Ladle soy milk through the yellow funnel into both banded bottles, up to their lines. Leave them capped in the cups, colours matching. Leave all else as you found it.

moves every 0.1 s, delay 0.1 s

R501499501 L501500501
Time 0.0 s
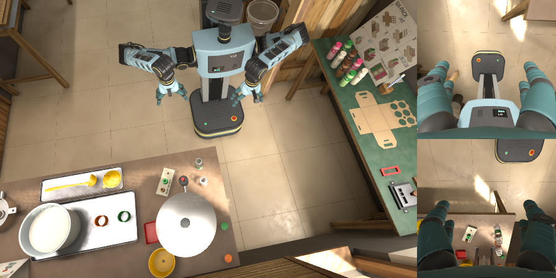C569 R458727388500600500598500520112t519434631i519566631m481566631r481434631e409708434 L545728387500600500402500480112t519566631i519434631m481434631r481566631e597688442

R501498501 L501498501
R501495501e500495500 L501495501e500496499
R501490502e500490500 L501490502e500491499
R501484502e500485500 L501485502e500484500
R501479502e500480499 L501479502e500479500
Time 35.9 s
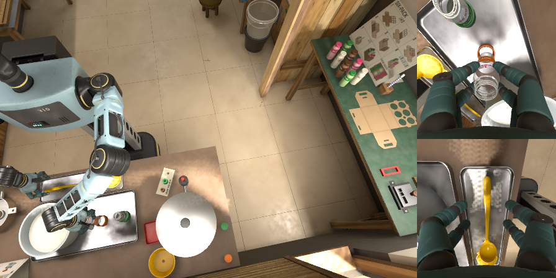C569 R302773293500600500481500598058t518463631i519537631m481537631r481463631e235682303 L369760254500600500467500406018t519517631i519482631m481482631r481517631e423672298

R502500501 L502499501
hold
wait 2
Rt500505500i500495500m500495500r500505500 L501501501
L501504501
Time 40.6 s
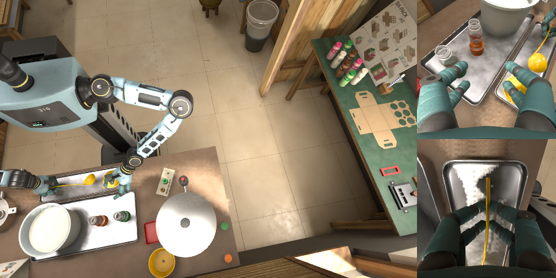C569 R304789294500600501480499598000t518494629i519510629m481509629r481494629e241690298 L393763289441561448433498574057t519537631i519463631m481463631r481537631e474687358

R494480509511510500500t500513493i500479488m500480489r500518490 L500522539485511519500
R491477514516514501500i500478487r500519489 L497517545483508522500
R489472522524522501500t500514493i500477487m500479488r500520489 L494514551482506525500
R490465528532529501500t500515492i500476486m500478487r500521488 L492512554483504525500
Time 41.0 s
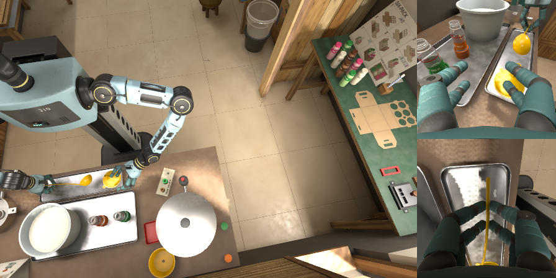C569 R302782297500599511489489599000t518494629i519510629m481509629r481494629e238687301 L393771300423538450445499584057t519537631i519463631m481463631r481537631e473694365

R493458531538534501500i500475485m500476486r500522487 L493509545487502520500
R498451530541537500500t500516491i500474484m500475485r500522486 L494505531492501514500
R504446525542538500500i500473483m500475484r500523485 L496502516496501507500
R509443518543538500500t500517490i500472482m500474483r500524484
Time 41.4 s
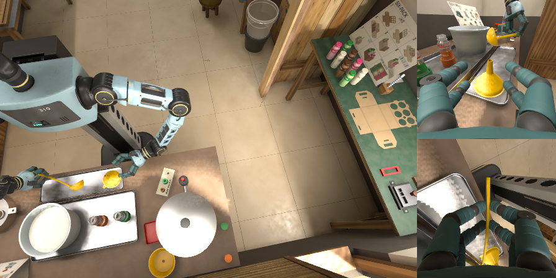C569 R299769307509588546524453585000t518495629i519510629m481509629r481494629e233683307 L391773315415510448448500585057t519537631i519463631m481463631r481537631e470703367

R514441507543538501500t500518489i500471481m500473482r500525483
R518439497543538501500i500470480m500472481r500526482
R522436486543538500500t500519488i500469479m500471480r500527481
R524435477543538500500
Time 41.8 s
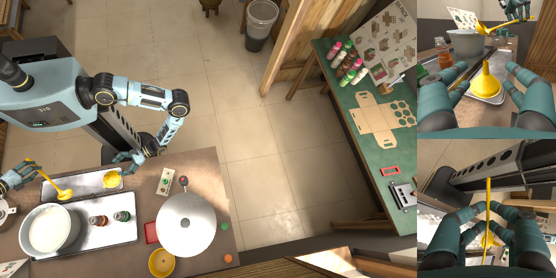C569 R304749311536559573553423536000t519495629i519510629m481508629r481494629e230681312 L390774317414507449449500586057t519537631i519463631m481463631r481537631e469704367

R525436464543538500500t500520488i500467477m500469479r500529480
R525439451543538500500t500521487i500466476m500469478r500530479
R525445435543538500500i500466475m500468477r500530478e504497490
R523452422542538500500t500522486i500465474m500467476r500531477
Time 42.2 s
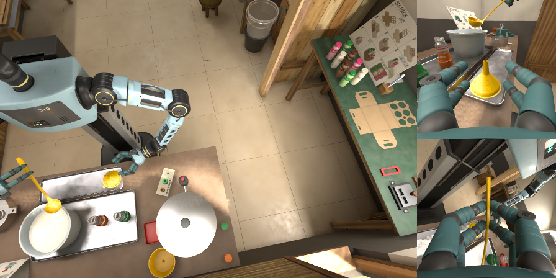C569 R313727301568524570556422473000t519495629i519510629m481508629r481494629e229680313 L390774317414508449449500586057t519537631i519463631m481463631r481537631e469704367

R519462416540536500500i500464473m500466475r500532476
R514471419535532500500t500523485i500464472m500466474r500533475
R509480437526525500500
R505488457517517500500
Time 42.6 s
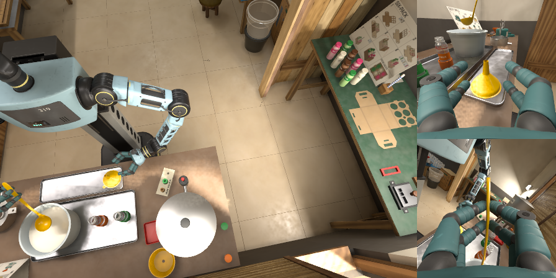C569 R320712274591498542535447423000t519495629i519510629m481508629r481494629e232680308 L390774317414508449449500586057t519537631i519463631m481463631r481537631e469704367

R502494478
R501498490504505500500
hold
hold
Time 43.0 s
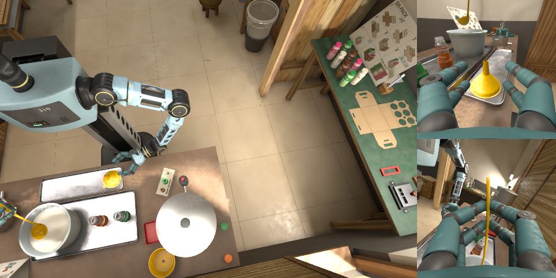C569 R322709262596493528523459412000t519495629i519510629m481508629r481494629e233680306 L390774317414508449449500586057t519537631i519463631m481463631r481537631e469704367

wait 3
R500500502
R499500502 L499500501
hold
hold
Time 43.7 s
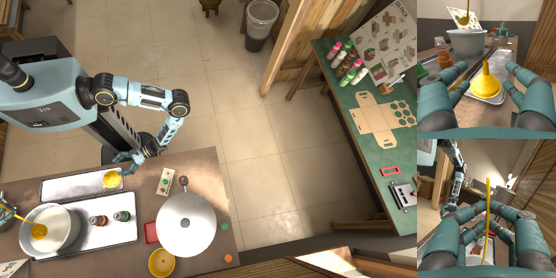C569 R322709262596493527522460411000t519495629i519510629m481508629r481494629e233680306 L390774317414508449449500586057t519537631i519463631m481463631r481537631e469704367

hold
L498500500499500501500t500493500i500507500m500507500r500493500
L495501498t500497500i500505500m500505500r500495500
L488503493t500486498i500521496m500521496r500479496
L481505488t500495500i500505500m500505500r500495500
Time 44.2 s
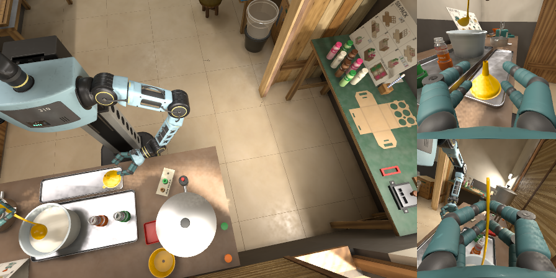C569 R321709262596493527522460411000t519495629i519510629m481508629r481494629e233680307 L389774316414506449449500586048t519532631i519468631m481468631r481532631e469705367

L475506484t500495500i500504500m500504500r500496500
Ri500463471r500532475 L472506482t500494499i500509498m500509498r500490498
L473505483t500483495i500525491m500525491r500475491
L477505486t500500501i500498501m500498501r500502501e490513486
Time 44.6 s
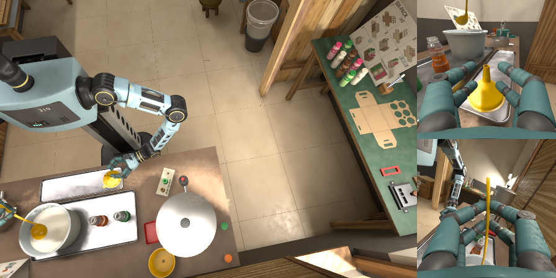C569 R321709262596493527522460411000t519495629i519509629m481508629r481494629e233680307 L380776310414506449449500586027t519523630i519480630m481480630r481520630e466710364

L483503491t500506502e493508487
L489502495r500514504e496504489
hold
hold
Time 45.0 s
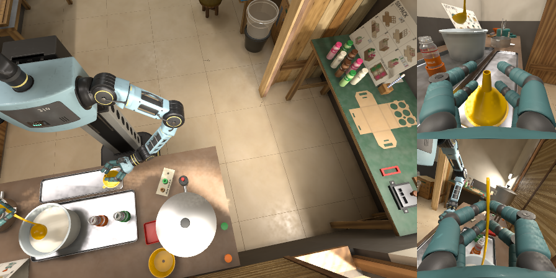C569 R321709262596493527522460411000t519495629i519509629m481508629r481494629e233680306 L375777307414506449449500586032t519525631i519477631m481477631r481523631e463714360

hold
hold
Lt500519500i500485500m500508501r500492502
Li500484501m500517495r500483495
Li500484500m500517495r500483495
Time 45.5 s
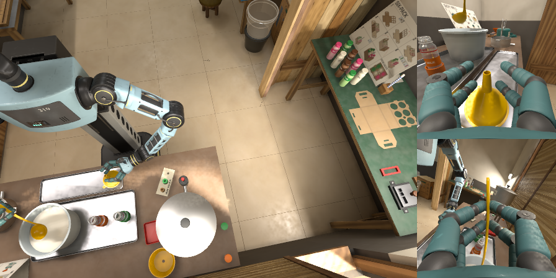C569 R321709262596493527522460411000t519495629i519509629m481508629r481494629e233680307 L375777307414506449449500586049t519535632i519469632m481479632r481521632e463714359

Li500490500m500517494r500483494
Li500494499m500516493r500484493
hold
hold
hold
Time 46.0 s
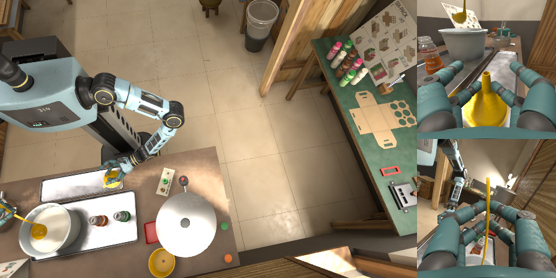C569 R321709262596493527522460411000t519495629i519509629m481508629r481494629e233680307 L375777307414506449449500586072t519544631i519456631m481486630r481514629e463714359

hold
R502506501500503500500 L500497501
R504515501500506500500 L500493501
R506533501500509500500 L500485500502500501500
R507549501500510500500 L499479499505499504500
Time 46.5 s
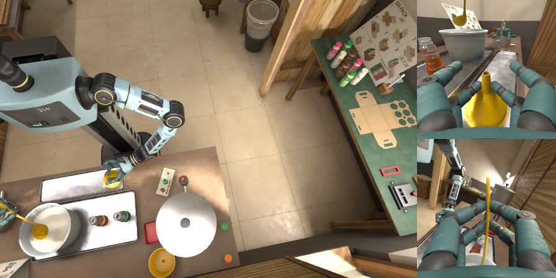C569 R322712262597493523518460410000t519495629i519509629m481508629r481494629e233681307 L375776307414507449449500586072t519544631i519455631m481486630r481514629e463714360

R507563500501510500500 L496477494513496510500
R506568500501510500500 L493479488522493518500
R504560500t500522486i500463470m500466473r500532476 L489484482532490527500
R502545502e514518488 L487488478540489534500
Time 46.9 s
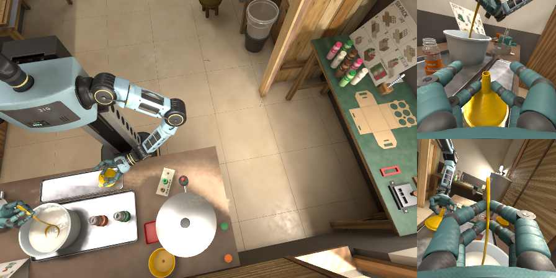C569 R324733261599492512508461408000t519495629i519509629m481508629r481494629e236687304 L373769304416505445446478581072t519544631i519455631m481486630r481514629e465711360

R501528507496502501500 L485491476544488539500
R501516513492501501500 L486493474545487541500
R501509522485500501500 L487493474544486543500
R500504527481500500500 L489493474544486544500
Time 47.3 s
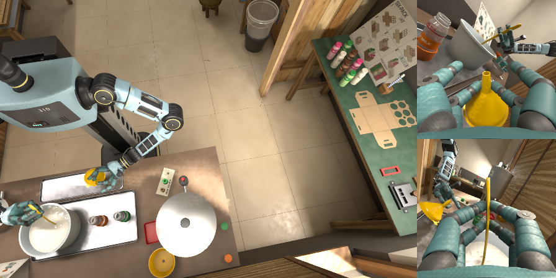C569 R325743263599493510506456411000t519495629i519509629m481508629r481494629e239692301 L369766295424499435460422548072t519544631i519455631m481486630r481514629e462715357

R500494526481500500500 L492493474542485545500
R500484521485500500500 L494493473541484546500
R500474514490499500500 L496493473539483547500
R500468507 L498492472537482549500
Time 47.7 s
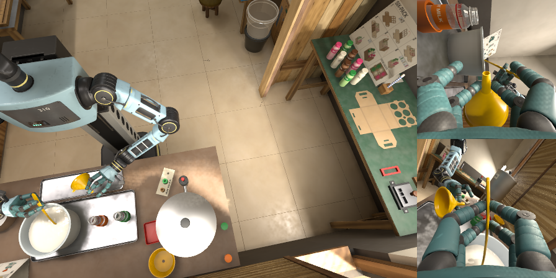C569 R325741271599495511506439421000t519495629i519509629m481508629r481494629e235690306 L366763286438497422505400500072t519544631i519455631m481486630r481514629e457720356

R500466503 L500492468533483551500
R500467502499500500500 L503492464529484553500
R500469503499500500500 L506492458525486556500
R500473504497500500500 L508491456522487557500
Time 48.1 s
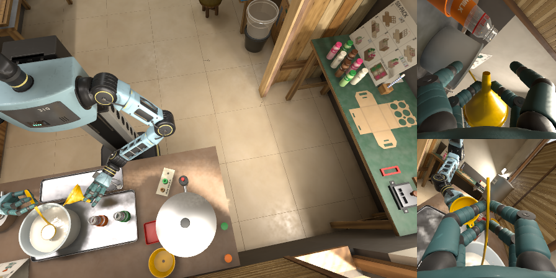C569 R325730272599496511506436423000t519495629i519509629m481508629r481494629e231685311 L366761274456498410562427471072t519544631i519455631m481486630r481514629e451726355

R501481507495500500500 L509492457518488555500e479512484
R501489510492500499500 L508492461514490550500
R501495509493500499500 L506494470509492538500
R500499507494499499500 L504496481506495525500
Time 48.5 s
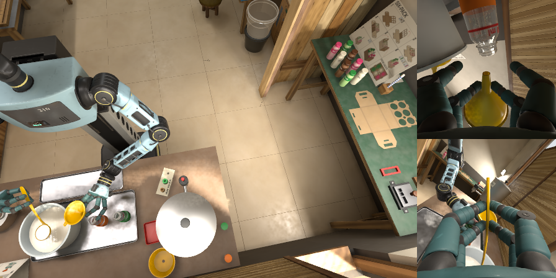C569 R325724274599497511506432427000t519495629i519509629m481508629r481494629e229682315 L369758259471493405595484472072t519544631i519455631m481486630r481514629e445730350

R500500504 L503497490503497513500
hold
hold
hold
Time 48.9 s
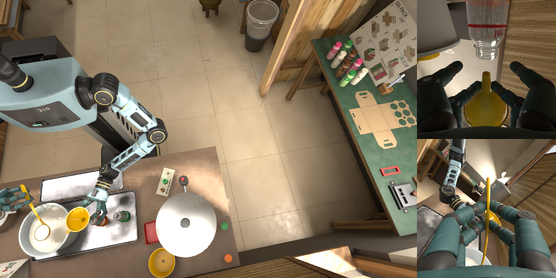C569 R324724275599496512506429429000t519495629i519509629m481508629r481494629e228682316 L370758255475493403597500475072t519544631i519455631m481486630r481514629e442731348

hold
hold
hold
R502499501
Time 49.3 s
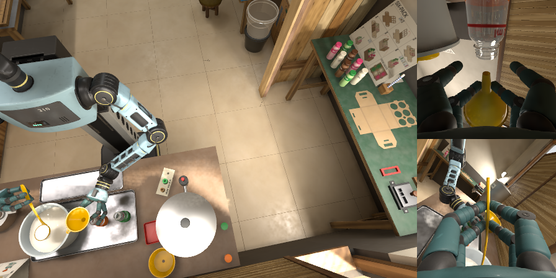C569 R324724275599496512506429429000t519495629i519509629m481508629r481494629e228682316 L370758255475493403597500475072t519544631i519455631m481486630r481514629e442731348

hold
hold
Ri500463469
hold
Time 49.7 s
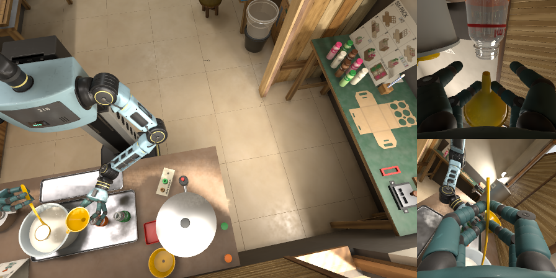C569 R325724275599496512506429429000t519495629i519509629m481508629r481494629e228682316 L370758255475493403597500475072t519544631i519455631m481486630r481514629e442731348

hold
hold
R505497503499500502500 L501503501
R510494505498501504500 L501506501501500500500
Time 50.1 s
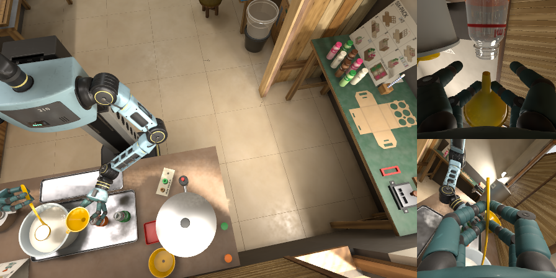C569 R325724275599496512506430429000t519495629i519509629m481508629r481494629e228682316 L370758255475493403597500475072t519544631i519455631m481486630r481514629e442731348

R518487507 L500512501
R524481509498500503500 L500517501
R532474511499500501500 L500520501
R539468513500500499500 L501521500
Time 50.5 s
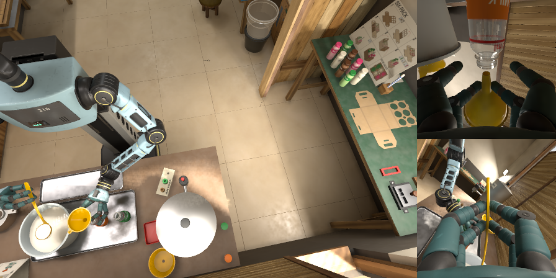C569 R331720277599500512508429430000t519495629i519509629m481508629r481494629e228681316 L370762255475493403597500475072t519544631i519455631m481486630r481514629e440732348

R547466515501500497500 L500517501
R552467518501500496500 L501512501
R555472519501500495500e517507470
R555479519501500495500
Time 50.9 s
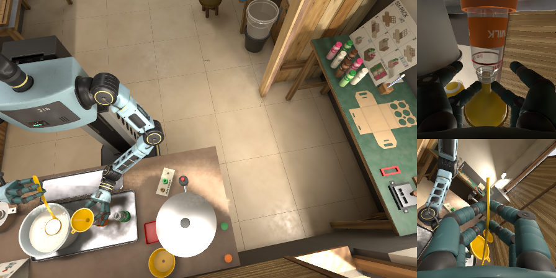C569 R346709282599497512506429430000t519495629i519509629m481508629r481494629e230682312 L370767255475493403597500475072t519544631i519455631m481486630r481514629e438733347

R550487517
R544494515
R536498513
R528499511499500501500
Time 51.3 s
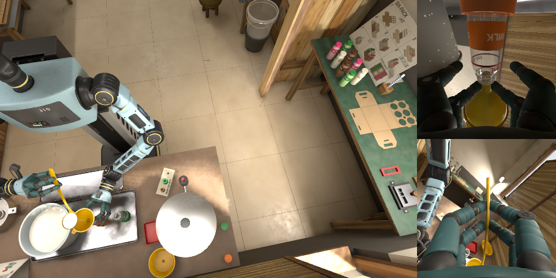C569 R363705287599494512504430429000t519495629i519509629m481508629r481494629e237686302 L370768255475493403597500475072t519544631i519455631m481486630r481514629e438733347

R520500508499500502500
R514501506499500503500
hold
R504500502
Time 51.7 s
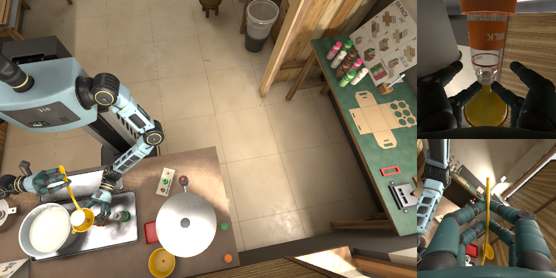C569 R370705289599496512506430429000t519495629i519509629m481508629r481494629e242689297 L370768255475494403597500475072t519544631i519455631m481486630r481514629e438733347

R502499501499500501500
R501499501
hold
hold
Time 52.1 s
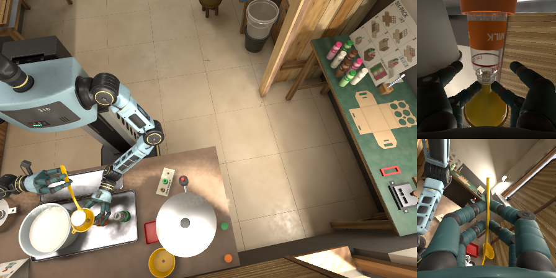C569 R370705289599497512506429430000t519495629i519509629m481508629r481494629e243689296 L370768255475494403597500475072t519544631i519455631m481486630r481514629e438733347

hold
hold
R500501500500500500500
R500502499501500500500
